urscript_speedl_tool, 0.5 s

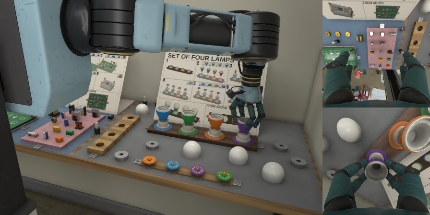R 293 383 820, 0 100 0, -44 0 90, 35, tips 19 -25 130, 19 25 130, -19 28 131, -19 -28 131. L -374 221 1000, 0 100 0, 94 0 -33, 112, tips 19 66 131, 19 -66 131, -19 -66 131, -19 66 131. Base. Camera 469, 0 38 93, 100 -1 0

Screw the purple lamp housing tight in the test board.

speedl(in_tool([0.000, 0.000, 0.000, 0.00, 0.00, 0.00]), a=5) # right
rq_move(149) # right
set_thumb([0.000, -0.041, 0.006]) # right
set_index([0.000, 0.053, 0.012]) # right
set_middle([0.000, 0.059, 0.012]) # right
set_ring([0.000, -0.058, 0.013]) # right
speedl(in_tool([0.000, 0.000, 0.000, 0.00, 0.00, 0.00]), a=5) # left
rq_move(0) # left
set_thumb([0.000, 0.000, 0.000]) # left
set_index([0.000, 0.000, 0.000]) # left
set_middle([0.000, 0.000, 0.000]) # left
set_ring([0.000, 0.000, 0.000]) # left
set_base([0.000, 0.000, 0.000])
